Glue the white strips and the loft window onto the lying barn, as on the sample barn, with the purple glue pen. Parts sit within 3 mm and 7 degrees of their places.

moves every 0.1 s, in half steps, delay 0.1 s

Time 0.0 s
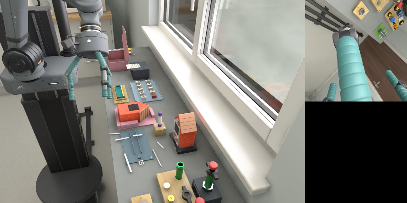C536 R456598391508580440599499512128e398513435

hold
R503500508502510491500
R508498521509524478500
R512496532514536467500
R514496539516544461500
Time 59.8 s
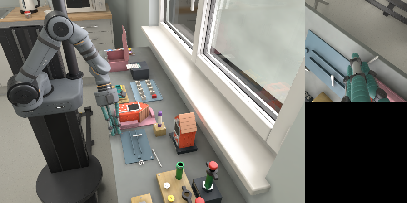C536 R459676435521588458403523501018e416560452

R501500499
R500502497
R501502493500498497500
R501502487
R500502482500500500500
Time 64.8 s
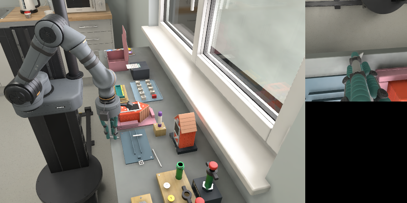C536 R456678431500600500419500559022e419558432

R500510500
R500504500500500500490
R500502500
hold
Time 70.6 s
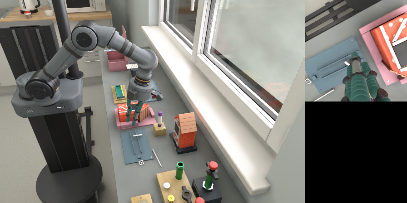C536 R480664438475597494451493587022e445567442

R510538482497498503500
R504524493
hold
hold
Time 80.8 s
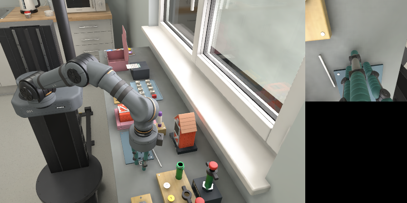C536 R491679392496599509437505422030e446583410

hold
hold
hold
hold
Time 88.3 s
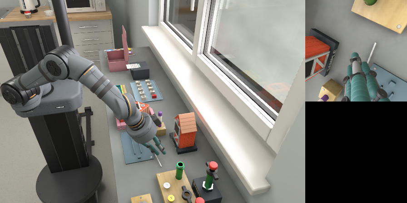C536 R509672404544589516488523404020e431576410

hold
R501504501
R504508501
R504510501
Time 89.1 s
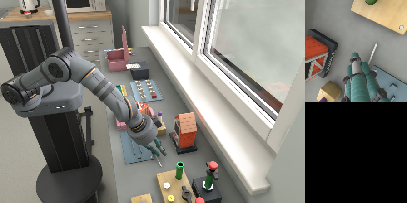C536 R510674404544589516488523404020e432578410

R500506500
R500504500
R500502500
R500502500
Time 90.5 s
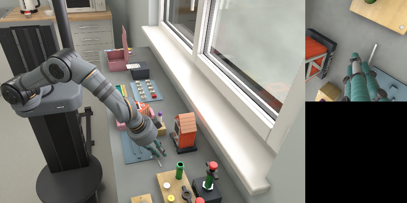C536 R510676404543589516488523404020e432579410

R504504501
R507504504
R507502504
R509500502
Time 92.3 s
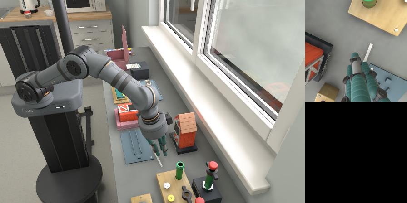C536 R511673402518598507484510402020e446580416

R491518492490500520500
R496514496
hold
hold
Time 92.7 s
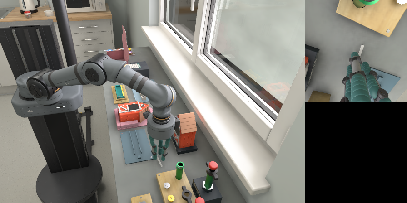C536 R509676400500600500483500401023e456587420

hold
hold
hold
R501506499
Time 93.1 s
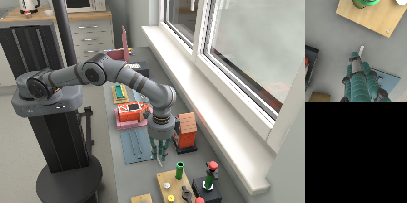C536 R509676400500600500483500401023e456587420

R503514500
R501518501
R500516500
R500508500
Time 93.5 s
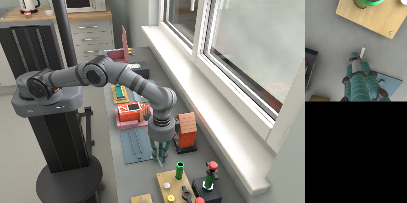C536 R509679400500600500483500401023e456589420

R500504500500500500489
hold
hold
hold
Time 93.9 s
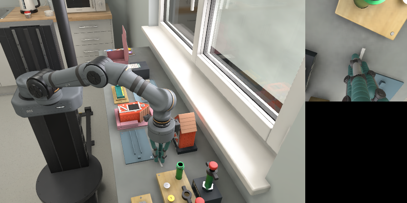C536 R509680400500600500484500401014e456589420

hold
R500500500500500500497
R500498500
R499488501
R496474507500496500500
R485468532500482500500
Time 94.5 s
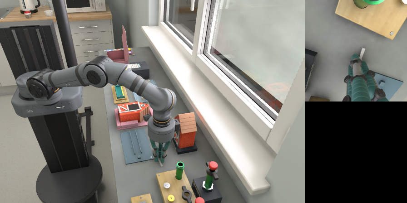C536 R509679400500600500483500401013e456589420

R471466557499468501500
R463464574499458501500
R458464583500454500500
R458464583501454501500
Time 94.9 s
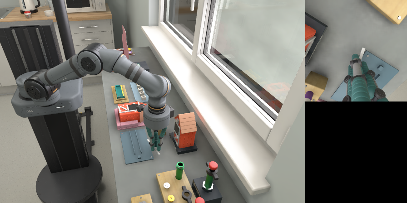C536 R504671411500600499505499400013e450578426

R458464583501452501500
R460466585501452501500
R458466586500454503500
R457466585500454503500
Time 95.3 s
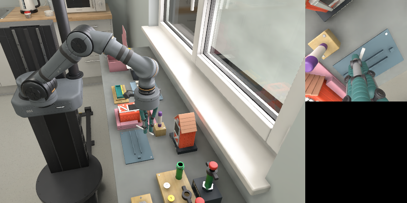C536 R495663430501600499541499409013e441566435

R458468586500452503500
R458476586501450501500
R456486589503450503500
R456492589500450503500
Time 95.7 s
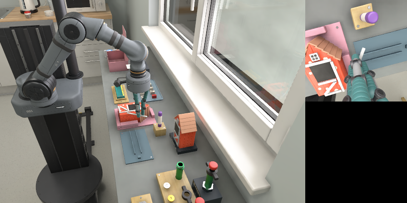C536 R486657449502600499571498430013e432558444

R459494589500450503500
R461498583501456501500
R466502569501462501500
R478512542501476501500
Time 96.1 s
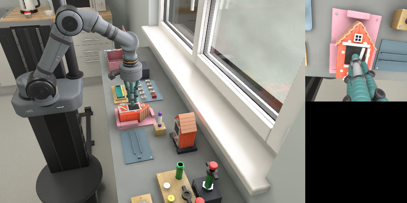C536 R477655468501600499592499460013e426555452

R491520519501490501500
R497516503
hold
hold
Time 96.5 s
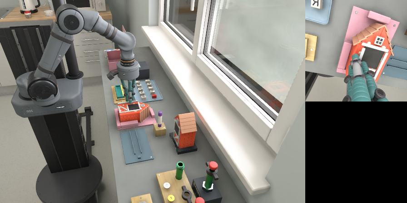C536 R474658474501600500596499471013e426555455

R500500500
R501502501
R503506500
R503508500499498501500
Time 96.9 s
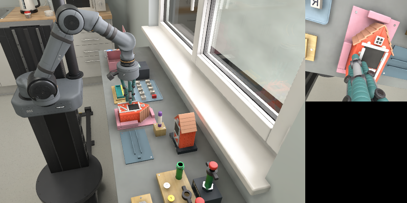C536 R474659474500600500596500471013e427555455

R503508500
R501506501500500500500
R500504500
R500504500
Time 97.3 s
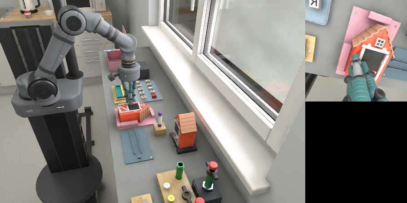C536 R474660474500600499596500472013e428556456

R500506500
R500506500
R500500500
hold
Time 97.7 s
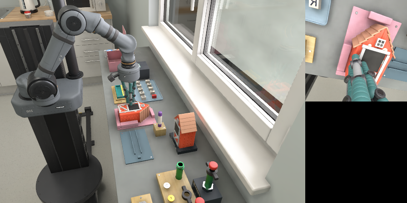C536 R474661474500600500596500472013e428556456

hold
hold
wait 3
R500500500
R500496500
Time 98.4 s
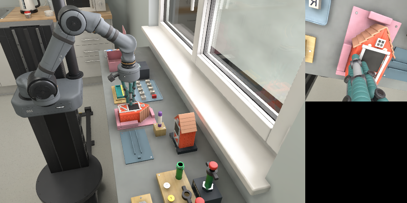C536 R474661474500600500596500472013e428556456

R497496500
hold
R499502501
R500504500
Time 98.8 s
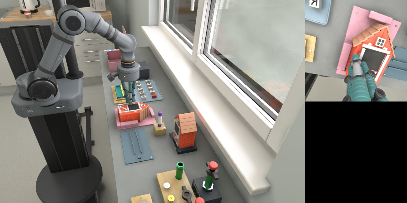C536 R474660474500600500596500472013e428556455

R500504500
hold
R500504500
hold
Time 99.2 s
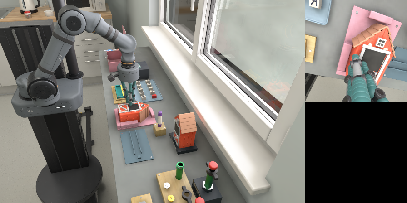C536 R474661474500600500596500472013e428556456

R500500500
hold
hold
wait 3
R500500500500500500505
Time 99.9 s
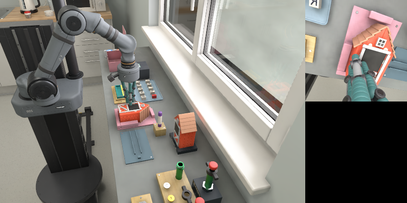C536 R474661474500600500596500472013e428556456

hold
hold
hold
R500496500
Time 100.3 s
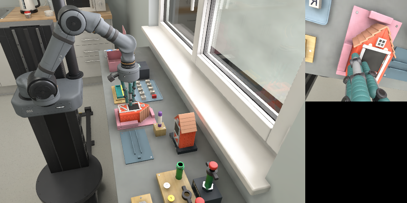C536 R474661474500600500596500472018e428556456

R499482499
R496466499501500499508
R488456495501500493500
R478454489499500489523
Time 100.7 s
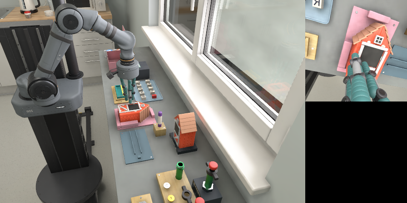C536 R473656474501600500596499472020e426555455

R469458481499500483500
R463464478500500482525
R460466478499500480500
R460466478499500480522
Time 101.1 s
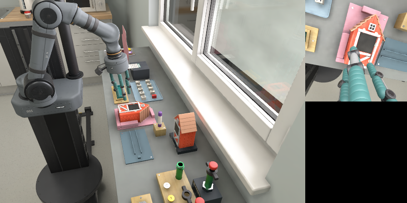C536 R466647470515599500595486472052e410548448

R460466478499500480500
R462466477500500482525
R462466477500500482500
R462468477499500480523
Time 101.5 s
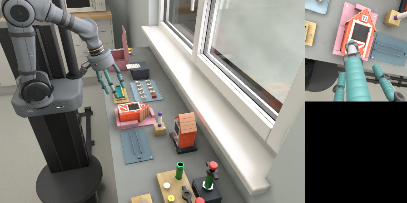C536 R457639465531595500591470472079e392544439

R460468478499500480500
R462466480500500482520e425502458
R466470481502500483500e430500467
R469476483500500484500e443502474
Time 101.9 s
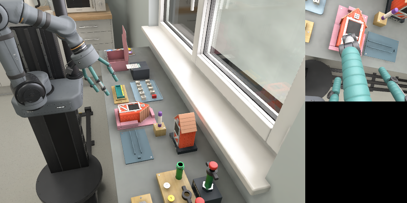C536 R449632461546589499585456472107e374544428

R485488492e471502485
R497496500
R501500501
hold
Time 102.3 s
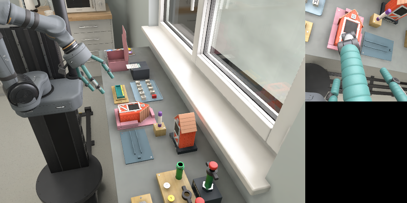C536 R446629459550586499583452472109e366544424

hold
hold
hold
hold
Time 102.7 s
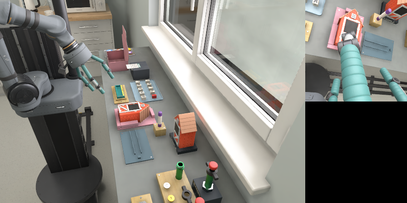C536 R446629459550587499583452472109e367544424

hold
hold
hold
hold
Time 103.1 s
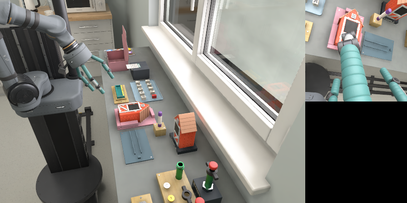C536 R446629459550587499583452472109e367544424

hold
hold
hold
hold
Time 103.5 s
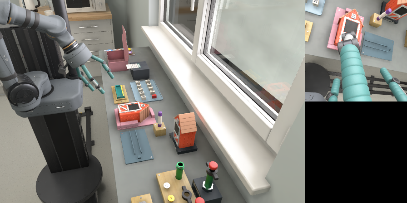C536 R446629459550587499583452472109e367544424

done
